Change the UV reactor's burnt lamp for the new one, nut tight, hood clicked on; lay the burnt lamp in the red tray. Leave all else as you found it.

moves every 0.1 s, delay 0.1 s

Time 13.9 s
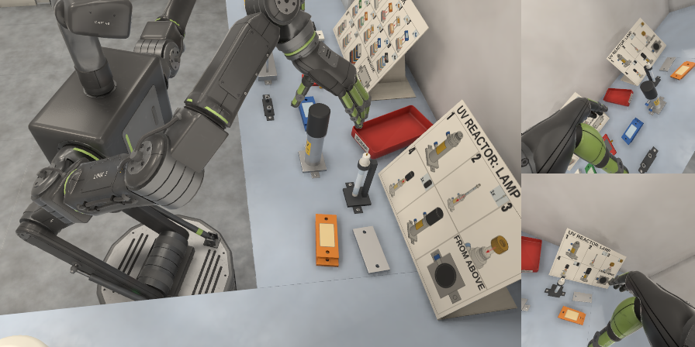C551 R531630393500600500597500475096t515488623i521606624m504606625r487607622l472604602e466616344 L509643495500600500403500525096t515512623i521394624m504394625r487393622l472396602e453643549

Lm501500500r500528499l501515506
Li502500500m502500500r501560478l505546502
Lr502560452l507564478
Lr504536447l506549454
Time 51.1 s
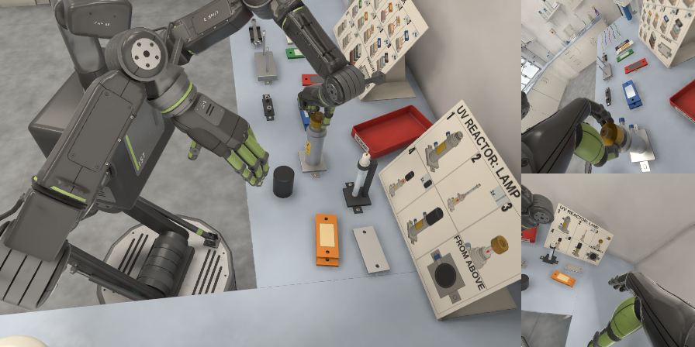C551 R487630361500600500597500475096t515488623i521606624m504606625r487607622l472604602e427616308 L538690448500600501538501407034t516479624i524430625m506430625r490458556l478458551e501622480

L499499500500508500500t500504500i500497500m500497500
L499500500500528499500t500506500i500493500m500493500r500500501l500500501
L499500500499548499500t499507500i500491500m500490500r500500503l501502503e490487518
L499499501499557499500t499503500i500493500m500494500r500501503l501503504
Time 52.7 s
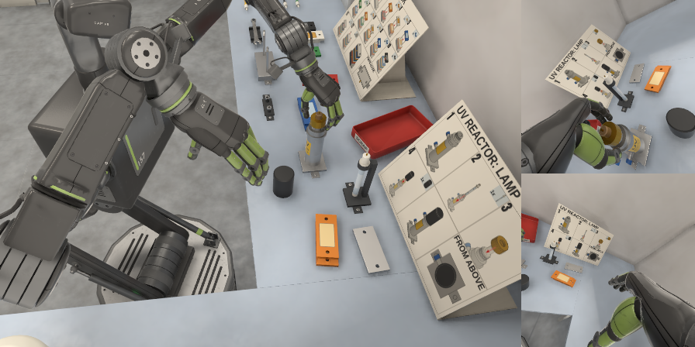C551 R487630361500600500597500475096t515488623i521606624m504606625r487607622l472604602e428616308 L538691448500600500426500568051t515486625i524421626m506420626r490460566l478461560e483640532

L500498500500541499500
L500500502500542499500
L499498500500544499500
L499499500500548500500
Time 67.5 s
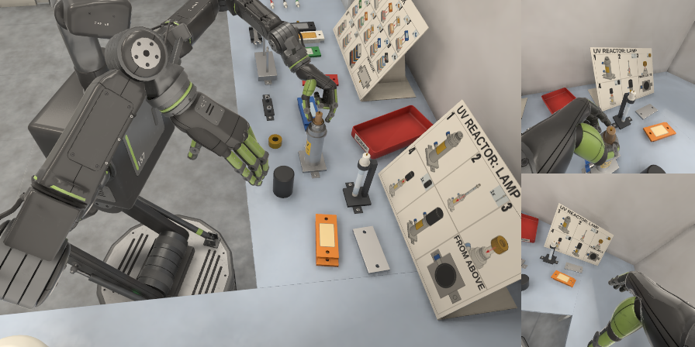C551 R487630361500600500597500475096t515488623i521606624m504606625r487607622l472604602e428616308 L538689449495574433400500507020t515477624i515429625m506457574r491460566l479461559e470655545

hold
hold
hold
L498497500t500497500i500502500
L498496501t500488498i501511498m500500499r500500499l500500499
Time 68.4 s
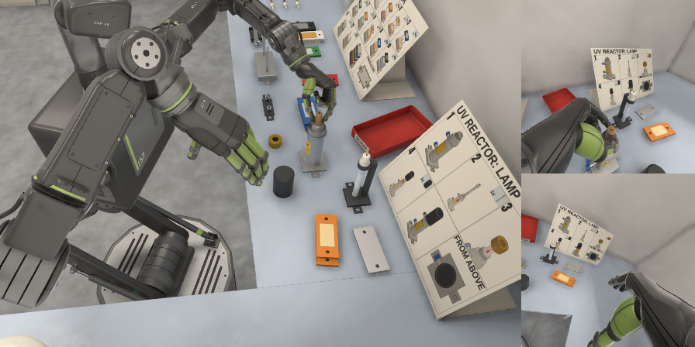C551 R487630361500600500597500475096t515488623i521606624m504606625r487607622l472604602e428616308 L538688449495574433400500507006t516468623i516437624m506457574r490460565l479460559e470655545

Lt499505502i499496502m500500501
Lt500499500i500501500r500500499
Lt501491498i501508498m500500497r500500497l500500498
Lt500494500i500505500m500499500r499500500l500501500
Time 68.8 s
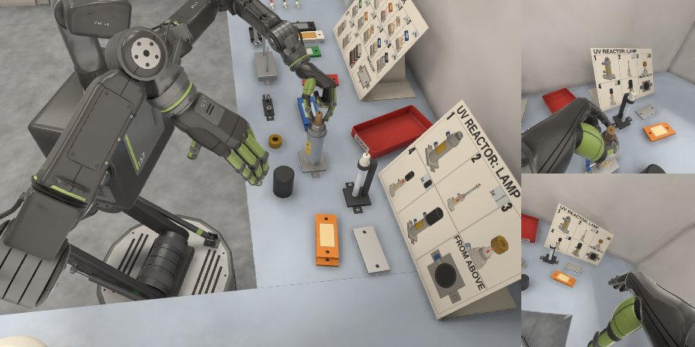C551 R487630361500600500597500475096t515488623i521606624m504606625r487607622l472604602e428616308 L538688449495574433400500507008t515470624i516436625m506457574r490460565l479460559e470655545

Li499501501m500500501r500500501
Lt500501500i500499500m500500501
Lt501495498i501505498m500500498r500499498l501499498
Lt501489496i502511496m500500497r500500497l501500497
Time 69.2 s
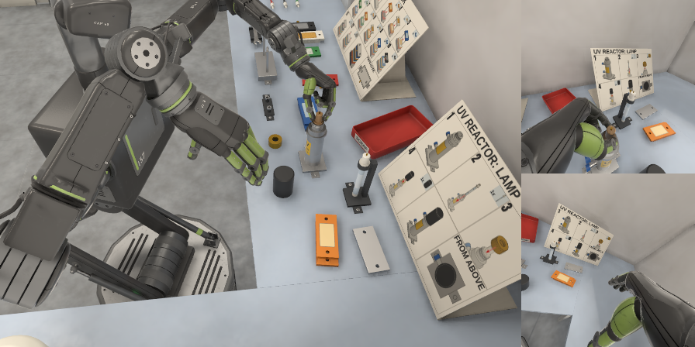C551 R487630361500600500597500475096t515488623i521606624m504606625r487607622l472604602e428616308 L538688449495574433400500507006t515468624i516437625m506456574r490460566l479461559e470655545

Lt501488496i501511496m500500497l501499497
L499497500t501487496i502512496m500500497r500500497l501500497
L499491500m500500497r500500497e499495500
L500482500t500490497i501509497m500500497l500500498
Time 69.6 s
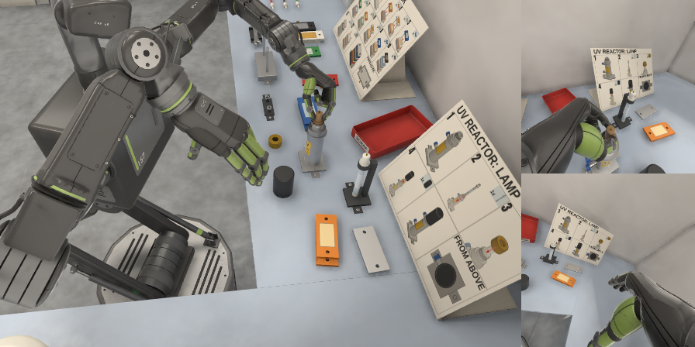C551 R487630361500600500597500475096t515488623i521606624m504606625r487607622l472604602e428616308 L538687449495574433400500507004t516466623i517439624m506456570r490460562l479461555e470654545

L500470500t500495499i500504499m500500497r500500497l500500498
L499461500t500497499i500503499m500500497l500500498
L499456499m500500497r500499498l500499498
L499456499500501500500m500500497
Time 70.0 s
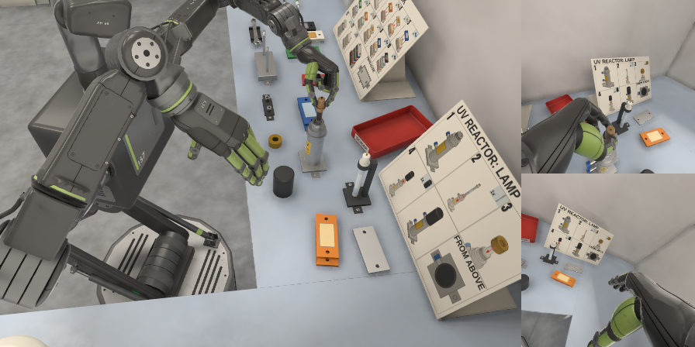C551 R487630361500600500597500475096t515488623i521606624m504606625r487607622l472604602e428616308 L538672449495574433400500507005t515467623i516438624m506456566r490460559l479460553e470651544

L499456499t500496499m500499498r500499499l500499499e503484495
L499456499r500499499l500499499e503482494
L500455499e505481492
L503459500503502499500r499499499
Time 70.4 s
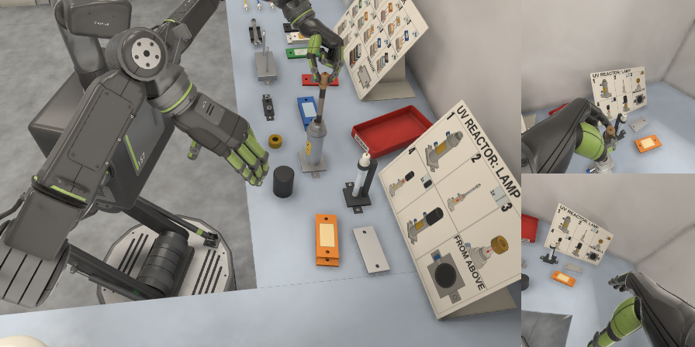C551 R487630361500600500597500475096t515488623i521606624m504606625r487607622l472604602e428616308 L538653449495574433400500507005t515467623i516438624m507455564r490459558l478459552e472643541

L516483504512509495500t501495499
L529509508522517492500
L536531509526521490500i500505499r500499500
L536541509527521489500t501493498i501507498r500499499
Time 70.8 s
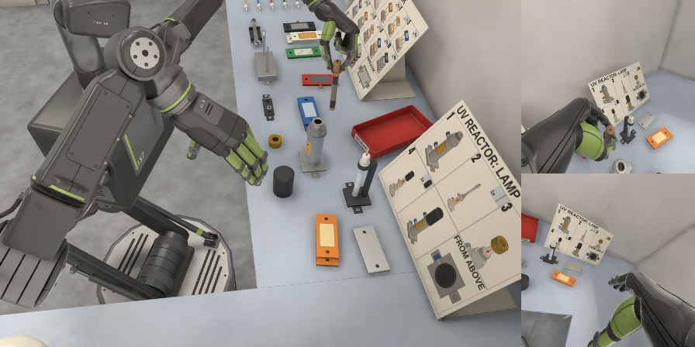C551 R487630361500600500597500475096t515488623i521606624m504606625r487607622l472604602e427616308 L549655453491590458405504530005t515467624i516438624m507455564r490458557l478459552e480638534

L534545510527520489500t501492498i501508498m500500499e521497480
L533544510527520488500t500490497i501510497e519499481
L532545510525521484500t500489497i501511497e516506486
L532546511522521480500t501488496i502512496l500499499e512512492
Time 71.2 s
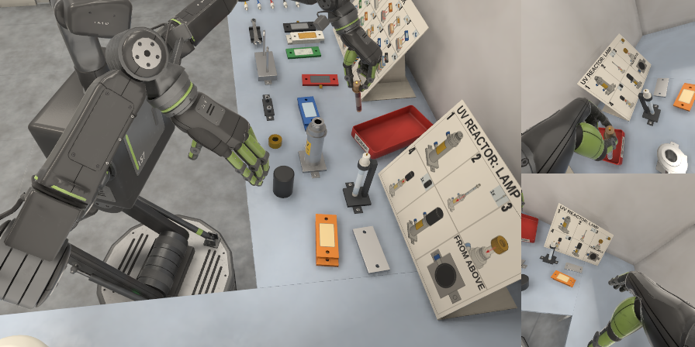C551 R487630361500600500597500475096t515488623i521606624m504606625r487607622l472604602e428616308 L564675459501600498419502559004t515466624i516438624m507455563r490457557l478459552e489638526

L532547512520521478500e508517498
L531546513519521477500t501487496i502513496e506517500
L529545513518520477500
L527542512516519478500
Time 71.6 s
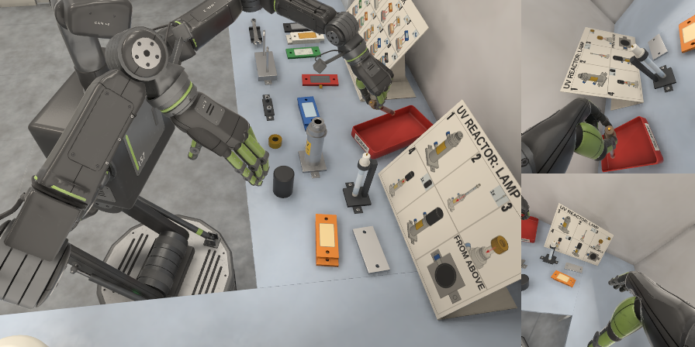C551 R487630361500600500597500475096t515488623i521606624m504606625r487607622l472604602e427616308 L580696466536591521443503582004t516466623i516439624m507455563r490457556l478458551e493646525

L521533509512515482500
L514523506508510487500
L507511503504506493500
L502503501502502497500t500492498i501508498m500500499r500499499
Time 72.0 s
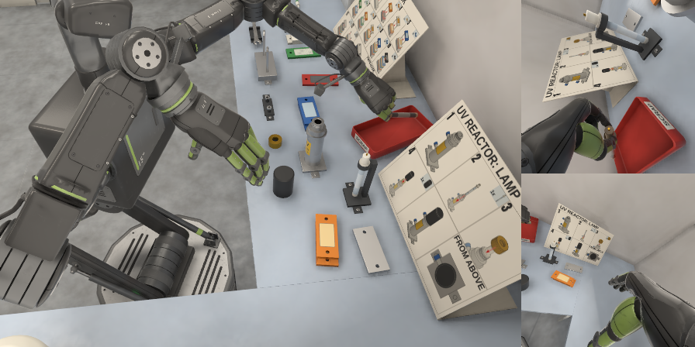C551 R487630361500600500597500475096t515488623i521606624m504606625r487607622l472604602e427616308 L588707469555579525458500591004t516466624i516439625m507455563r490457556l478458551e494651525

Lt500496499i501504499
Lm500500501r500500501l501501501
L499498500
Lt500495499i501506499
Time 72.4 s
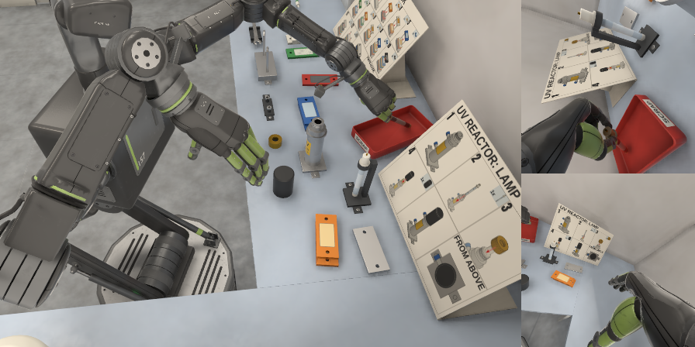C551 R487630361500600500597500475096t515488623i521606624m504606625r487607622l472604602e427616308 L588707469556579526458500591004t515466624i516438625m507455563r490457557l478459551e494652525

hold
hold
hold
Lt500493498i500506498
hold
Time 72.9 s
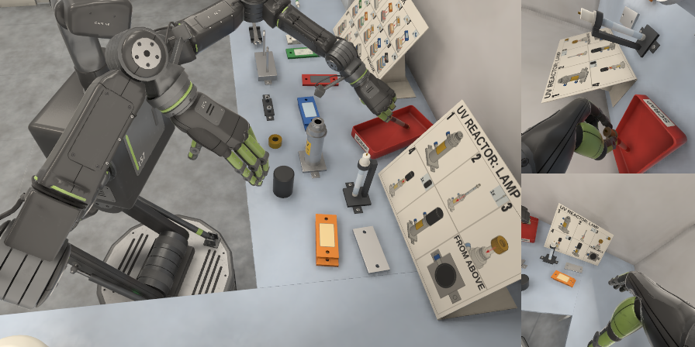C551 R487630361500600500597500475096t515488623i521606624m504606625r487607622l472604602e427616308 L588707469556579526458500591005t515467624i516439625m507455564r490457557l478459552e494652525

hold
hold
L496503498499500502500
L494509497498499505500
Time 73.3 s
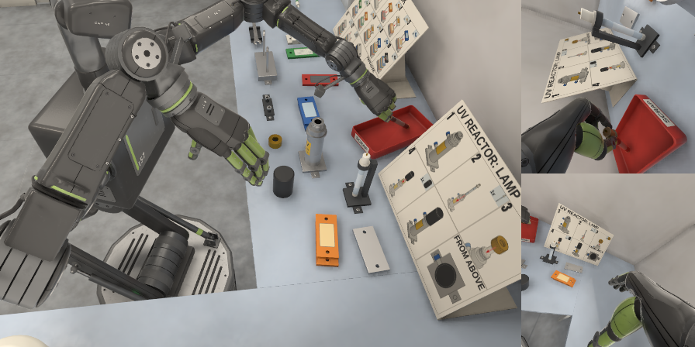C551 R487630361500600500597500475096t515488623i521606624m504606625r487607622l472604602e427616308 L588707469556579525458500591004t515466624i515439625m507455564r490457557l478459552e494652525

L494514496497499507500
L495517496496499509500
L498519499496499509500
L501519501496500508500e506507493
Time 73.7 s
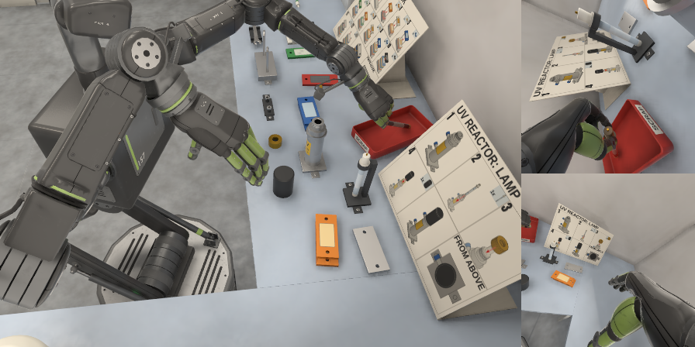C551 R487630361500600500597500475096t515488623i521606624m504606625r487607622l472604602e427616308 L585714467546586522457500590004t515466624i515439625m507455564r490457557l478459552e496655523

L503519502496500508500
L504517502496500507500
L504515503497500505500
L504513502499500503500
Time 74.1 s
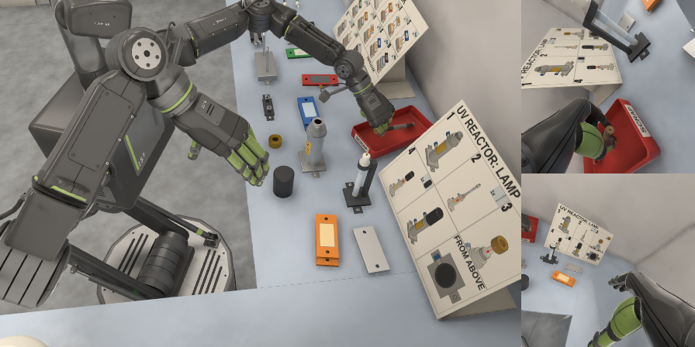C551 R487630361500600500597500475096t515488623i521606624m504606625r487607622l472604602e427616308 L587723468535592517457500590003t515466624i515439625m507455564r490457557l478459552e499659520

L502510501
L501507501
L500504501
hold
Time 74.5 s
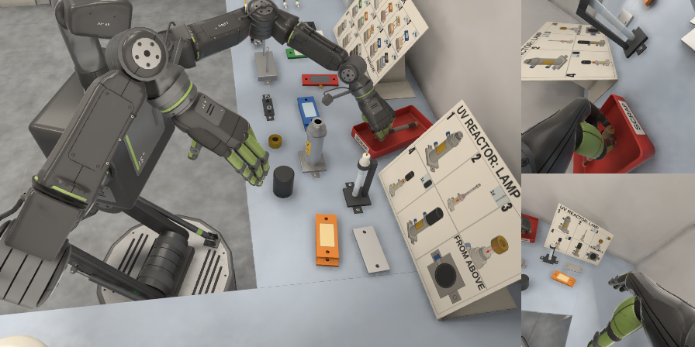C551 R487630361500600500597500475096t515488623i521606624m504606625r487607622l472604602e427616308 L588728469534593517457500590003t515465624i515439625m507455564r490457557l478459552e500662518

hold
L499498499t501496499i501505499
Lt500499500i500502500
Lt500501500i500499500
Lt500503500i500497500
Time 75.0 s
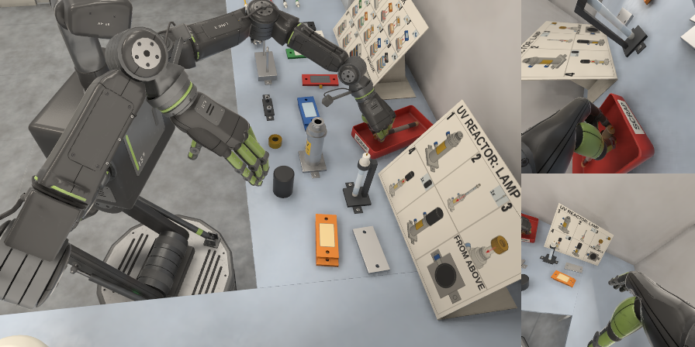C551 R487630361500600500597500475096t515488623i521606624m504606625r487607622l472604602e427616308 L588728469534593517457500590004t515466624i516438625m507455564r490457557l478459552e500662518

Lt500505500i500495500
Lt500513500i499488500m500499503r500500502l500501502
Li499490500m500501507r500503504l500502505
Li499494500m500500506r500503504
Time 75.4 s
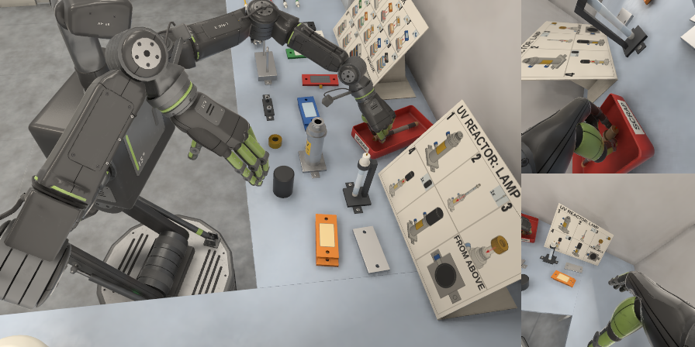C551 R487630361500600500597500475096t515488623i521606624m504606625r487607622l472604602e427616308 L588728469534593517457500590016t515474624i515430625m507455565r490458558l478459553e500662518

Li500499500m500500505r500501503
Lm500501504r500500502l501500502
L499497500r500500502
L499490500m500501503r500500502l500500502
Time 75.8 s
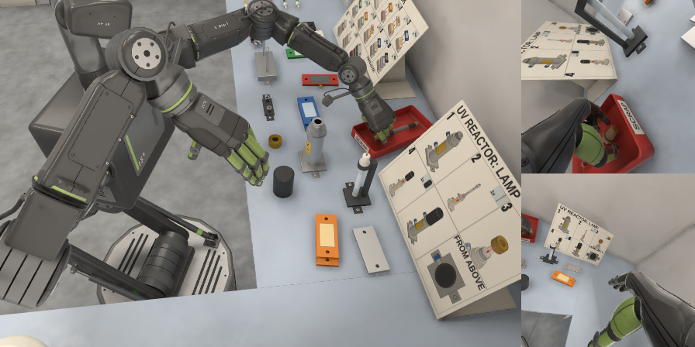C551 R487630361500600500597500475096t515488623i521606624m504606625r487607622l472604602e427616308 L588728469534593517457500590023t515480624i515427625m507456572r490460562l479461557e500662518

L499479499r500500502l500500502
L498463497499499501500r500500502
L496452493r500500502e497476501
L490451479498496504500
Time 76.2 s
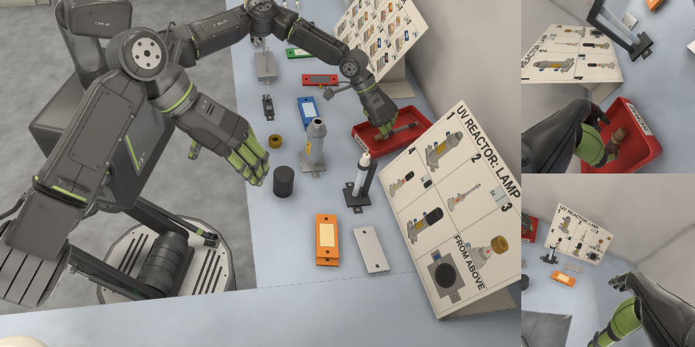C551 R487630361499600500597500475096t515488623i521606624m504606625r487607622l472604602e427616308 L588716468533593516456500590023t515480624i515427625m507457574r490460565l478461559e498655519

L483456464496493507500
L479461453495492509500
L478464450495491509500
L477466450495490509500e506474476
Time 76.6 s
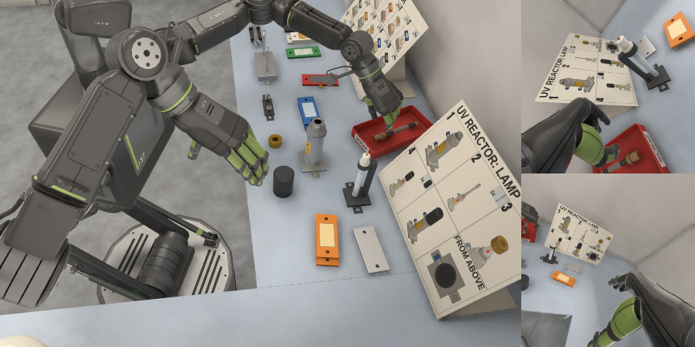C551 R487630361500600500597500475096t515488623i521606624m504606625r487607622l472604602e427616308 L580698452522597513447501585023t515480624i515427625m507457574r490460566l478461559e500645513

L477466450494490509500e505474474
L477466451493491509500e504477473
L477469450493491509500e503479472
L479482454494491508500
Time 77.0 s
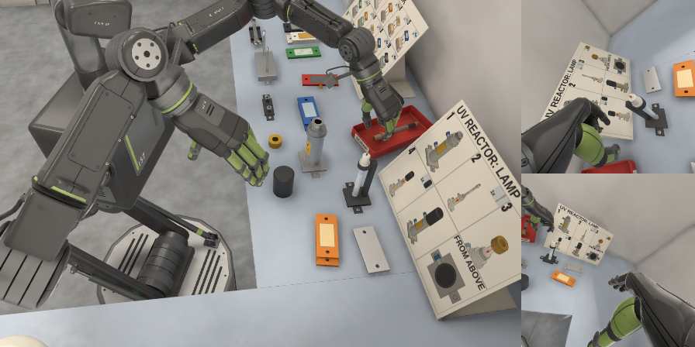C551 R487630361499600500597500475096t515488623i521606624m504606625r487607622l472604602e427616308 L570684429508600506435500576023t515480624i515427625m507457574r490460566l478461559e502634502

L482499462495492506500
L489517478496496504500
L496526493498499501500
L499520501
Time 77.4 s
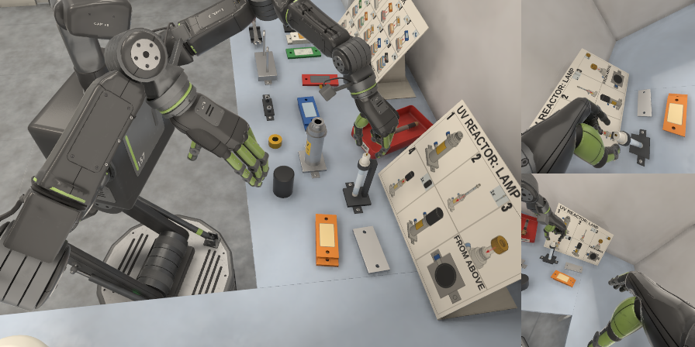C551 R487630361500600500597500475096t515488623i521606624m504606625r487607622l472604602e427616308 L564686415500600500428499570023t515480624i515427625m507457574r490460566l478461559e504635496

L499508502
L499501501
L499500501
hold
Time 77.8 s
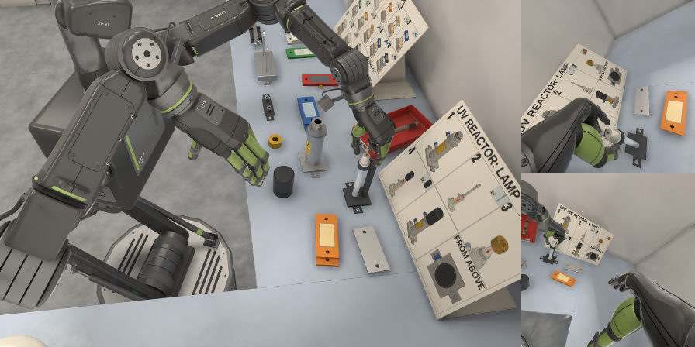C551 R487630361500600500597500475096t515488623i521606624m504606625r487607622l472604602e427616308 L564690416500600500428500570023t515480624i515427625m507457574r490460566l478461559e505636497

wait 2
L499499500
Lt500496500i500505500
L499502501
L499504501i500505500
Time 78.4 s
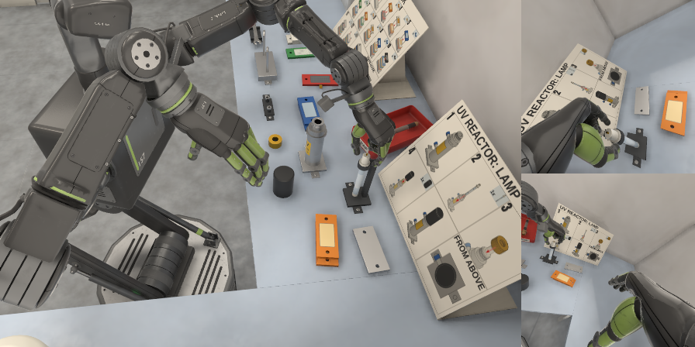C551 R487630361500600500597500475096t515488623i521606624m504606625r487607622l472604602e427616308 L564691416500600500429500570019t515477624i515430625m507457574r490460566l478461559e505636497

Lt500497500i500504500
hold
Lt500497500
Lt500499500i500503499
Lt500498500i500505500
Lt500497500
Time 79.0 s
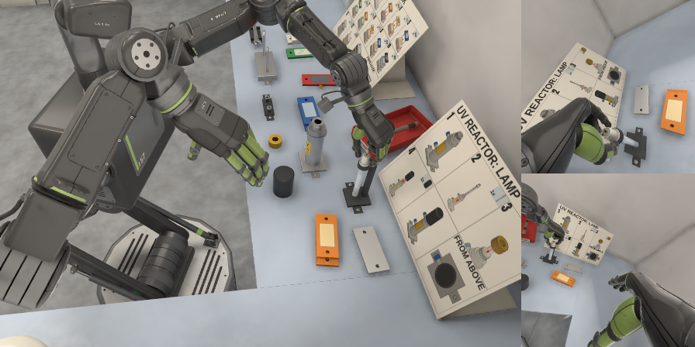C551 R487630361500600500597500475096t515488623i521606624m504606625r487607622l472604602e427616308 L564692416500600500429500570013t515474624i515435625m507457574r490460566l478461559e505636497

hold
Lt500497500i501505500
Lt500497500i501505500
Lt500497500i501505500
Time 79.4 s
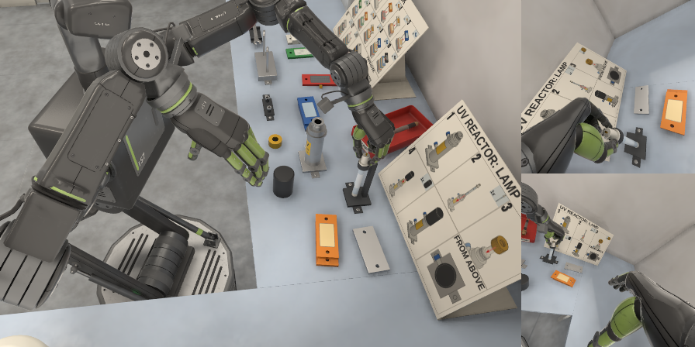C551 R487630361500600500597500475096t515488623i521606624m504606625r487607622l472604602e427616308 L564692416500600500429500570007t515471624i516440626m507457574r490460566l478461559e505636497

Lt500498500i500503499
Lt501493498i501508497m500500498r500500499l500500499
Lt501487496i502514494m500500497r500500497l501500497
Lt501485495i502515494
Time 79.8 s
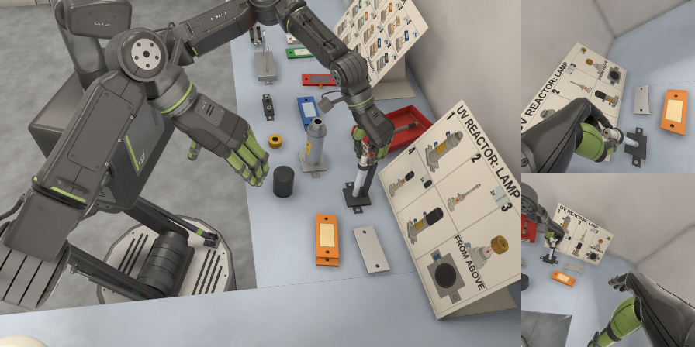C551 R487630361500600500597500475096t515488623i521606624m504606625r487607622l472604602e427616308 L564692416500600500429500570006t515470624i516442625m507457573r490460565l479461558e505636497

L499498501t501485496m500500497r500500497
L498492501m500500497r500500497l501500498
L498483502499500498500m500500497l501500498e496492503
L496471503497500497500m500500497r500500497l500500498e493487507
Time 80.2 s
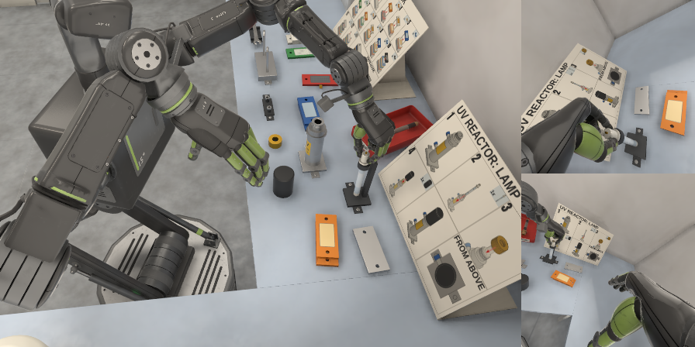C551 R487630361499600500597500475096t515488623i521606624m504606625r487607622l472604602e427616308 L564689416501600499429501570005t515469624i516442625m507456569r490460561l479461555e504635497

L495462505496500496500m500500497r500500497l500500498e491486510
L494458506496500496500e490487511
L493458506496500497500m500500497r500499498l500499498e490488511
L494457505e491488506
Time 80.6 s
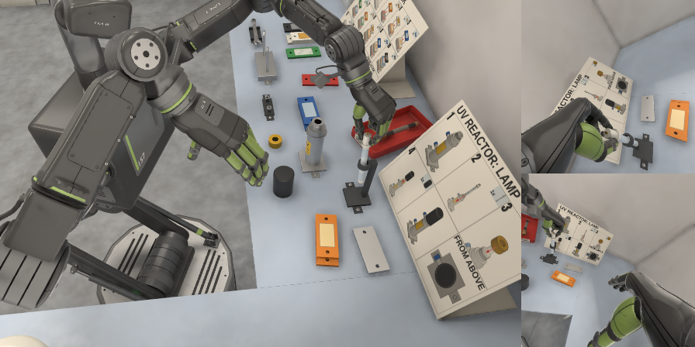C551 R487630361500600500597500475096t515488623i521606624m504606625r487607622l472604602e427616308 L562672418507600493429510570005t515469624i516442625m507456566r490460558l479460553e500629502

L495457504m500500497r500499498e493487499
L496458503500500500500e494487496
L495459504500499500500t502485495m500499498r499499499l500499499e494486495
L489464513501496501500
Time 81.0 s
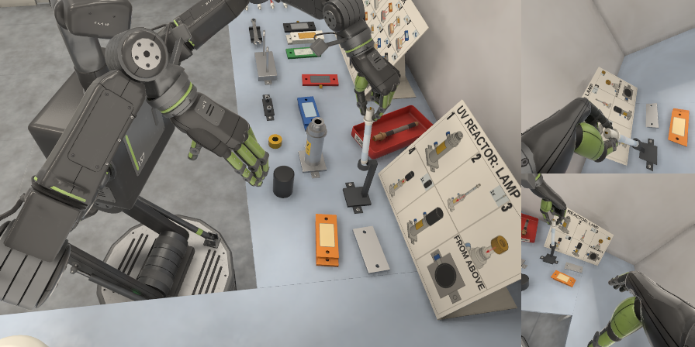C551 R487630361499600500597500475096t515488623i521606624m504606625r487607622l472604602e427616308 L560654420507599493428510569005t515469624i516442625m507456563r490459557l479459552e496623502

L481472523502493502500
L474486533502489503500r500498499l500499499
L470499538502487503500
L469505539502486504500e476497532
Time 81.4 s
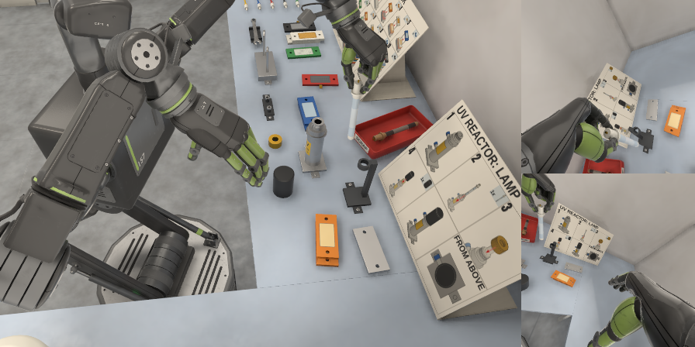C551 R487630361500600500597500475096t515488623i521606624m504606625r487607622l472604602e427616308 L550647433505600496418506557005t515469624i516442625m507455563r490457556l478458551e488619512

L470505538503487504500e476498529
L475504531503489503500e481501523
L481503523502491502500e486502517
L489501513502495502500
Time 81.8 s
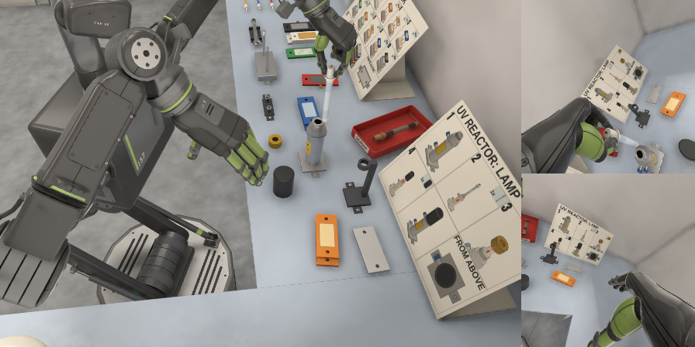C551 R487630361500600500597500475096t515488623i521606624m504606625r487607622l472604602e428616308 L539649446501600499409501542005t515469624i516442625m507455563r490457556l478458551e480619523

L495500505
L498500501
hold
hold
